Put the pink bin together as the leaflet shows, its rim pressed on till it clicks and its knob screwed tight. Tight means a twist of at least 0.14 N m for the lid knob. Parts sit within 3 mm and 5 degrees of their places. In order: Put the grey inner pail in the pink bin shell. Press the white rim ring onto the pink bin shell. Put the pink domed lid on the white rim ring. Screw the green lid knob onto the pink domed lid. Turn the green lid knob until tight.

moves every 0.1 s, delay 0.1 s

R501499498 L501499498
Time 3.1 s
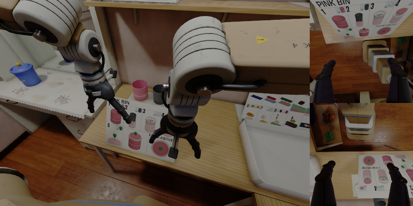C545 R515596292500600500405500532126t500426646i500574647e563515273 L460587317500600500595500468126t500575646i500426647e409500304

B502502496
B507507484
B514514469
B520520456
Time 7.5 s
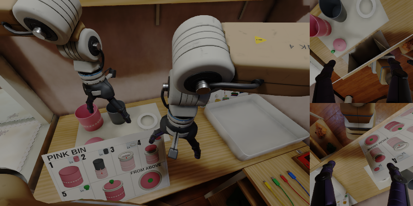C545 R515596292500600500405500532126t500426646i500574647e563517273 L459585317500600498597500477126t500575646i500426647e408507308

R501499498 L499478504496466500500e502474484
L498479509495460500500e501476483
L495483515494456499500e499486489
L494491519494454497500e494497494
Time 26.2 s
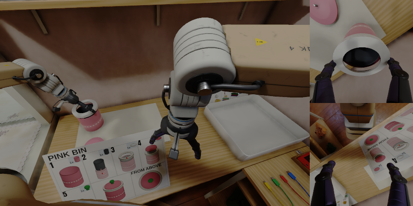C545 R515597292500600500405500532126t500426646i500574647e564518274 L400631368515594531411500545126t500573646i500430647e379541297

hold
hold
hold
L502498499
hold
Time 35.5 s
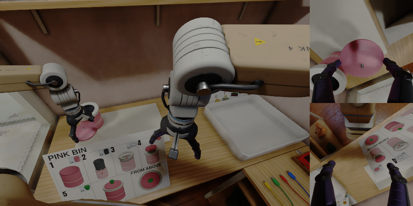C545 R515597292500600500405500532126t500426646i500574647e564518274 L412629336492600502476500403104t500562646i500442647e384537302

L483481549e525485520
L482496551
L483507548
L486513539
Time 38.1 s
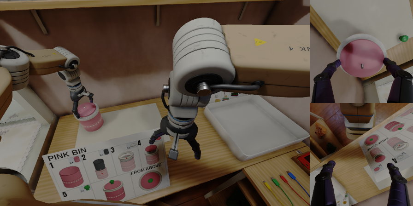C545 R515597291500600500405500532126t500426646i500574647e564518273 L400633368491600502476500403104t500562646i500442647e405541316

L501499497t500492501i500512501
Lt500501500i500501500
Lt500502500i500498500
L501497498t500504500i500496500
L500491497t500507500i500492500
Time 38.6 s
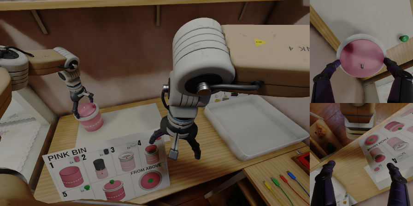C545 R515597291500600500405500532126t500426646i500574647e564518274 L400633368491600502476500403108t500564646i500440647e405541316

L500485496t500505500i500493500
L500477487t500502500
L499471475500500499500t500499500
L497473459499500498500
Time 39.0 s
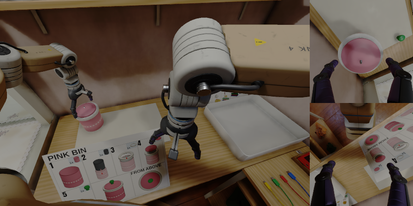C545 R515597291500600500405500532126t500426646i500574647e564518273 L400626365491600502476500403121t500570646i500432647e396535311

L495479445499500497500
L494489437499500497500
L494500435498500497500
L495515439497500497500
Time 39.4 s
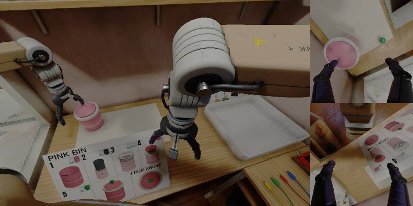C545 R515597291500600500405500532126t500426646i500574647e564518274 L398620342495600503476501403121t500569646i500432647e377537293

L496528444498500496500
L497538457498500497500
L498543470498500497500
L499536484
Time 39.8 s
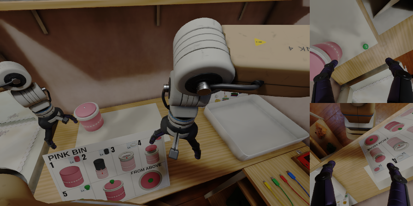C545 R515597292500600500405500532126t500426646i500574647e564518274 L396633322499600500476500403121t500569646i500432647e369544282

L500527492
L501513496
hold
L500499498
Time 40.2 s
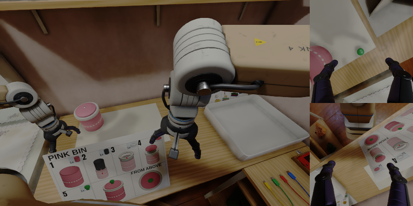C545 R515597292500600500405500532126t500426646i500574647e564518274 L396644319500600499476499403121t500569646i500432647e370545282

hold
Lt500494500i500506500
L501502500t500487500i500512500
L501507500i500512500
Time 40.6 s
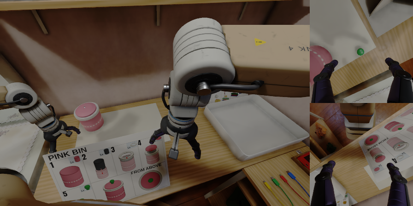C545 R515597292500600500405500532126t500426646i500574647e564518274 L396644319500600499476499403113t500565646i500436647e370545283

L501510500t500492500i500511500
L501510500t500496500i500512500
L501509499t500496500i500512500
L501509499t500495500i500512500
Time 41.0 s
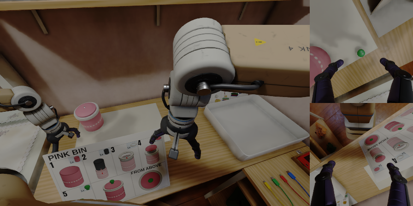C545 R515597292500600500405500532126t500426646i500574647e564518274 L396649319500600499476499403087t500554646i500451647e371545285

L500509499t500492500i500512500
L500509499t500491500i500512500
L501510499t500491500i500510500
L501510499t500492500i500505500
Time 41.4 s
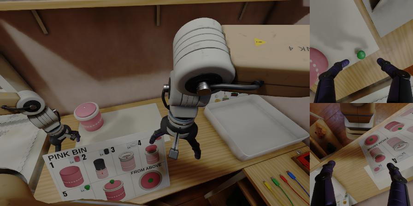C545 R515597292500600500405500532126t500426646i500574647e564518274 L396654320500600499476499403063t500545646i500465647e373547288

L501509498t500490500i500504500e503506503
L501509498t500499500e502507502
L500509499t500496499i500510498
L501509499t500495500i500501500
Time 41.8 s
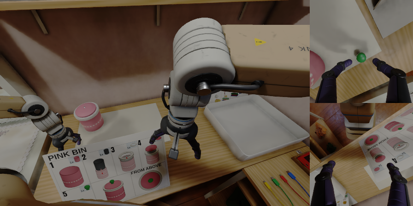C545 R515596292500600500405500532126t500426646i500574647e564518274 L396659319500600499476499403051t500537646i500470647e374549289

L501509499t500495500
L501509499t500500501i500497500
Lt500498500i500498500
L500500498t500498500
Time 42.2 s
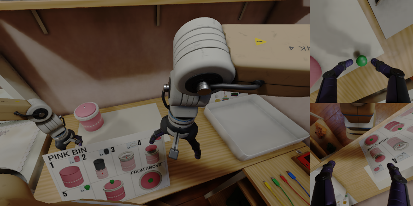C545 R515596292500600500405500532126t500426646i500574647e564518274 L396663320500600499476499403045t500533646i500471646e375550291

hold
hold
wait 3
L501498500
hold
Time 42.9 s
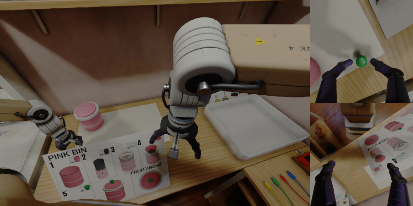C545 R515596292500600500405500532126t500426646i500574647e564518274 L396663320500600499476499403044t500531646i500471646e375550291

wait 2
Lt500495500i500505500
L500499499
Lt500495500i500505500
Lt500495500i500505500
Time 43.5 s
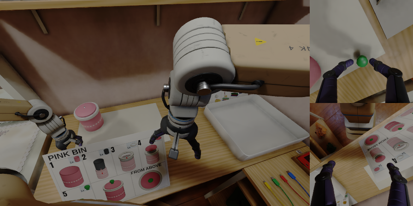C545 R515596292500600500405500532126t500426646i500574647e564518274 L396663320500600499476499403036t500526646i500474646e375551291

Lt500495500i500505500
Lt500495500i500505500
Lt500495500i500505500
Lt500498499i500502499
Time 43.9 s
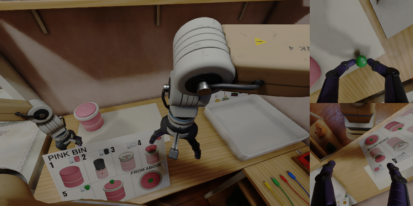C545 R515596292500600500405500532126t500426646i500574647e564518274 L396663320500600499476499403026t500521647i500479647e375551291

Lt500495498i500508497
Lt500491496i500513495
L501497499t500490496i500514495
L501495498t500490497
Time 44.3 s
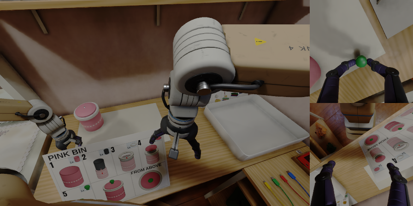C545 R515596292500600500405500532126t500426646i500574647e564518274 L396663320500600499476499403024t500520645i500480646e375550291

L501492498i500514495
L500487499500499500500t500491497
L500475501500495500500
L501463502500492500500
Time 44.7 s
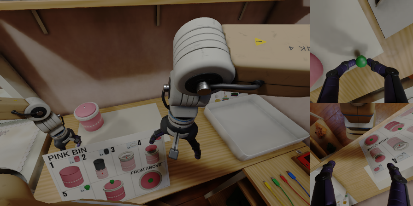C545 R515596292500600500405500532126t500426646i500574647e564518274 L396657320500600500479500402024t500520646i500480646e373548288

L501452507500488500500
L502444515500483500500
L503443524499480500500
L504447532499480501500
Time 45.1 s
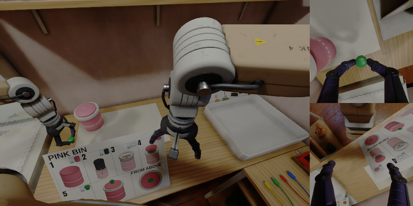C545 R515596292500600500405500532126t500426646i500574647e564518274 L396635327501600500502500400024t500520646i500480646e371544285

L506455541499480501500e519486531
Re498499500 L507462548499480500500e529479539
L508471555499483500500e539474545
L506479557500487501500e548479546
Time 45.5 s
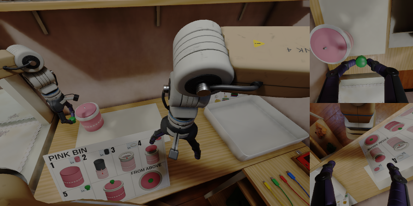C545 R515597292500600500405500532126t500426646i500574647e564518274 L399620347502600499529498404024t500520646i500480646e382536300

L506489554e554490544
L505499544501498501500
L504506529
L503508515
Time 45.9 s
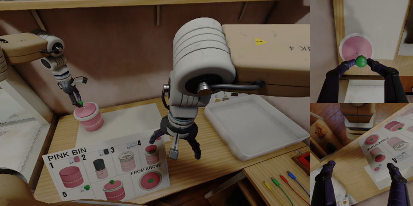C545 R515596291500600500405500532126t500426646i500574647e564518273 L400619366501600498536498407024t500520646i500480646e403535315

L502506505
hold
L501499498501500501500
hold
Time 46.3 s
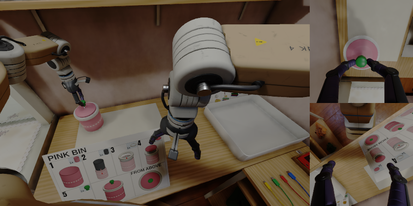C545 R515596291500600500405500532126t500426646i500574647e564518273 L400620369501600499535499406024t500520646i500480646e406536316

L501498497
hold
hold
L500500495
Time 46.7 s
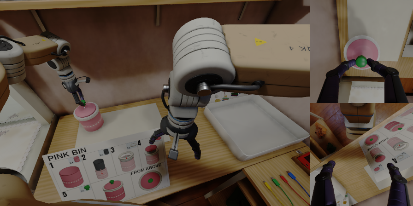C545 R515596291500600500405500532126t500426646i500574647e564518273 L400620369500600500535499406024t500520646i500480646e406536316

L499501494
L499502494
L500503496
L501503497
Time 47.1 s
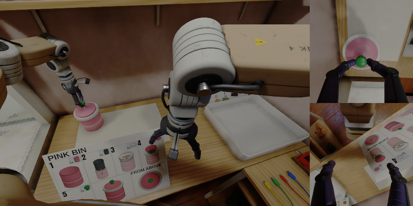C545 R515596291500600500405500532126t500426646i500574647e564518273 L399622368500600500535499406024t500520646i500480646e404537316

L501503497
L501503497
L501503497
L501502497
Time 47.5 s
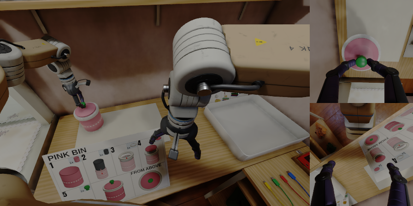C545 R515596291500600500405500532126t500426646i500574647e564518273 L399624368500600500535499406024t500521646i500481645e404538316

L501502497
L501498497
hold
hold
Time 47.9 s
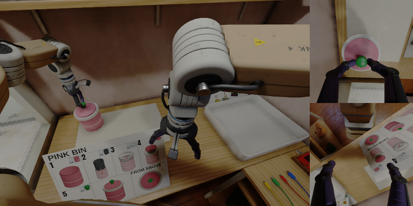C545 R515597292500600500405500532126t500426646i500574647e564518273 L399624368500600500535499406024t500521646i500481645e404538316

hold
hold
Li500512497
L501499497500504500500t500481492i500525490
L501500497500510500500t500469484i500540477
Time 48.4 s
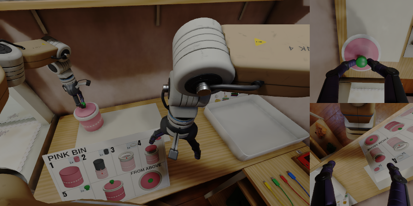C545 R515596291500600500405500532126t500426646i500574647e564518273 L399624368500600500533500406023t500520646i500481645e404538316

L501501497500519500500t500464479i500547469
L501501497500529500500
L501501497500540500500
L501501498500548500500
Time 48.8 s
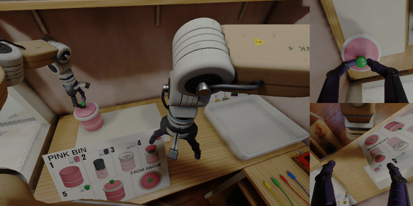C545 R515597292500600500405500532126t500426646i500574647e564518274 L399624368500600500493500400022t500519645i500481645e404537316

L501501498500554500500e505501502
L501501498500557500500
L501502498500557500500e504505503
L501502498500556500500
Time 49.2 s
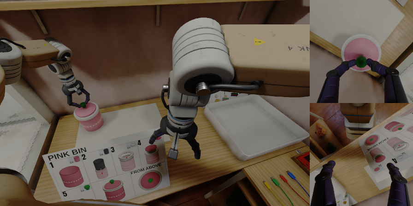C545 R515596292500600500405500532126t500426646i500574647e563518274 L399624368500600500423500436022t500519645i500481645e404536316

L501501497500556500500e504505501
L502501497500556500500
L501502497500555500500e504505501
L502502497500556500500
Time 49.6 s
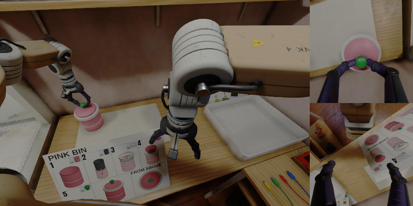C545 R515597292500600500405500532126t500426646i500574647e564518274 L400624368501600500401501513022t500519645i500481645e404537316

L502502497500557500500e505505502
L502502497500555500500
L501502497500556500500e504504502
L501502497500556500500
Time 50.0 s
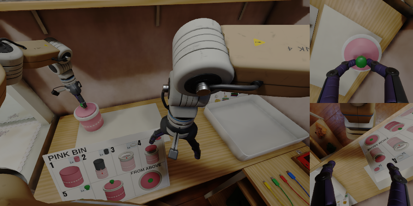C545 R515597292500600500405500532126t500426646i500574647e564518274 L400625368501600499443501582021t500519645i500481645e404537316

L501502497500555500500e503504502
L501502497501556500500e501507500
L500502497501556500500
L500502496500556500500
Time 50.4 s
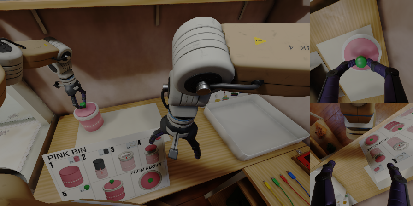C545 R515597292500600500405500532126t500426646i500574647e563518274 L400625368501600500522500598022t500519645i500481645e404537316

L500502496500555500500e502504501
L500502497500557500500e503507502
L500502497500557499500
L500502497500556499500e503502502
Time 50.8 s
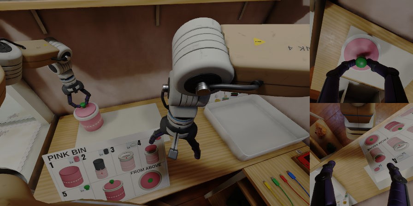C545 R515596292500600500405500532126t500426646i500574647e563518274 L400624368501600499586500550021t500519645i500481645e404536316

L500502497501551500500
L500502497501542500500
L500502497500529500500
L500502497500514500500
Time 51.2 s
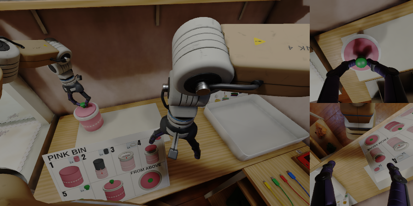C545 R515596292500600500405500532126t500426646i500574647e563518274 L400624368500600500600500491021t500519645i500481645e403535316

hold
hold
L500500497499499500500t500473487i500538480
L500498498499497500500t500490497i500514496
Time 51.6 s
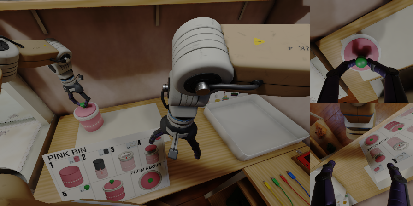C545 R515596292500600500405500532126t500426646i500574647e563518274 L400624368500600500599500488022t500519645i500481645e404534316

L500497498500493500500t500501500i500499500
L501496497500487499500t500503500i500497500
L501496497500476500500t500504500i500496500
L501496497500464500500
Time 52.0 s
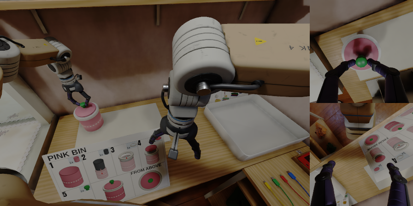C545 R515596291500600500405500532126t500426646i500574647e564517273 L400624368500600499600500510029t500523645i500478645e404535315

L501497497500454500500
L501499497500446501500t500502500i500498500
L501499498500444501500t500502500i500497501
L501498497500443500500t500502500
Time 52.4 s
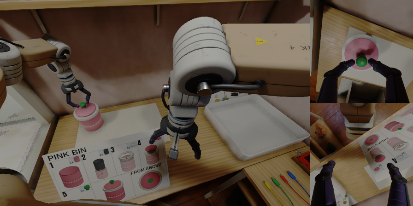C545 R515596291500600500405500532126t500426646i500574647e564517273 L400623368500600500565500576034t500526646i500475646e404538316

L502498497500443500500
L502498497500443500500e505503502
L502498496499444500500i500499500e506499502
L501498496499442500500e506501503
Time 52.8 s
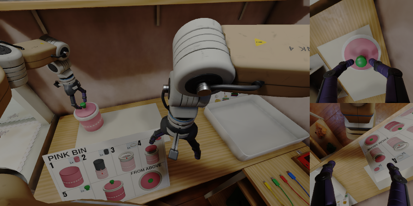C545 R515597291500600500405500532126t500426646i500574647e564518273 L400624368501600499485501599037t500527646i500474646e404539316

L501498497500443501500e504504502
L501498497500444501500e504502501
L501499497500449500500
L502498497500458500500e505501501
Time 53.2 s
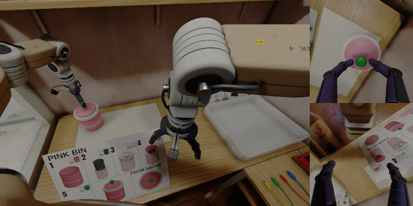C545 R515596291500600500405500532126t500426646i500574647e564518273 L400623368501600500418501557037t500527646i500473646e404539316

L501498496500476500500
L501498497500492500500
hold
hold
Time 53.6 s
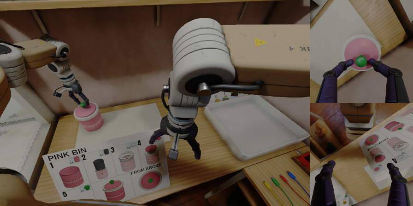C545 R515597291500600500405500532126t500426646i500574647e564518273 L400624368501600499407501537037t500527646i500473646e405539316

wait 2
L502498496
L502498495
hold
L501498496
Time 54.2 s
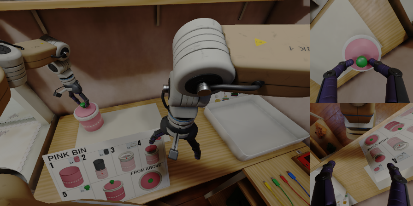C545 R515597291500600500405500532126t500426646i500574647e564518273 L400624367501600499407501538037t500527646i500473646e404539316

hold
hold
L501498497500483500500
L501498497500466500500e503500502
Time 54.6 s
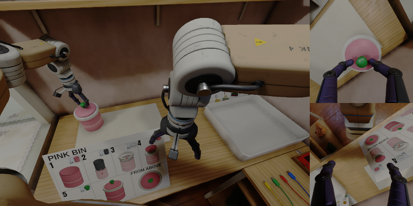C545 R515597291500600500405500532126t500426646i500574647e564518273 L400624367501600499406501535037t500527646i500473646e403539316

L501498497500456501500
L501498497500450501500e504501502
L501499496500448500500
L501498497500449500500e504501502
